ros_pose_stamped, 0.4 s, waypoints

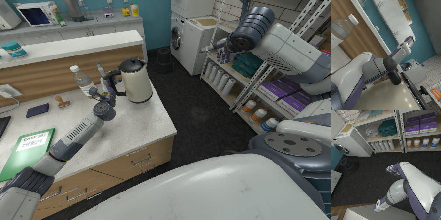R 511 -423 322, 78 24 -58, 4 -94 -33, 96, tips 15 -12 123, 21 106 124, 4 106 125, -13 107 122, -28 104 102. L 674 -5 226, 52 -84 15, -84 -54 -6, 0, tips 113 -47 53, 20 -36 70, 6 -36 67, -9 -33 62, -30 -49 106. Base. Head -23 53. Camera 121 -31 564, 56 -23 -80, -39 -92 0
right_pose: {position: {x: 0.5110, y: -0.4231, z: 0.3223}, orientation: {x: -0.889, y: 0.055, z: -0.427, w: 0.159}}
right_gripper: {position: 0.0960}
right_thumb: {thumb_x: 0.0149, thumb_y: -0.0120, thumb_z: 0.1231}
right_index: {index_x: 0.0211, index_y: 0.1057, index_z: 0.1242}
right_middle: {middle_x: 0.0039, middle_y: 0.1063, middle_z: 0.1253}
right_ring: {ring_x: -0.0125, ring_y: 0.1067, ring_z: 0.1216}
right_little: {little_x: -0.0281, little_y: 0.1044, little_z: 0.1022}
left_pose: {position: {x: 0.6744, y: -0.0049, z: 0.2257}, orientation: {x: 0.560, y: -0.331, z: 0.675, w: 0.349}}
left_gripper: {position: 0.0000}
left_thumb: {thumb_x: 0.1131, thumb_y: -0.0467, thumb_z: 0.0529}
left_index: {index_x: 0.0199, index_y: -0.0363, index_z: 0.0703}
left_middle: {middle_x: 0.0060, middle_y: -0.0359, middle_z: 0.0674}
left_ring: {ring_x: -0.0087, ring_y: -0.0334, ring_z: 0.0622}
left_little: {little_x: -0.0304, little_y: -0.0493, little_z: 0.1055}
base: {forward: 0.0000, left: 0.0000, turn_left: 0.000}
head: {pan: -0.399, tilt: 0.921}

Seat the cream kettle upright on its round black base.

right_pose: {position: {x: 0.5089, y: -0.4212, z: 0.3240}, orientation: {x: -0.888, y: 0.054, z: -0.428, w: 0.159}}
left_pose: {position: {x: 0.6730, y: -0.0028, z: 0.2295}, orientation: {x: 0.559, y: -0.321, z: 0.676, w: 0.357}}
left_thumb: {thumb_x: 0.1133, thumb_y: -0.0462, thumb_z: 0.0537}
left_index: {index_x: 0.0202, index_y: -0.0384, index_z: 0.0673}
left_middle: {middle_x: 0.0068, middle_y: -0.0380, middle_z: 0.0604}
left_ring: {ring_x: -0.0086, ring_y: -0.0367, ring_z: 0.0574}
left_little: {little_x: -0.0304, little_y: -0.0492, little_z: 0.1055}
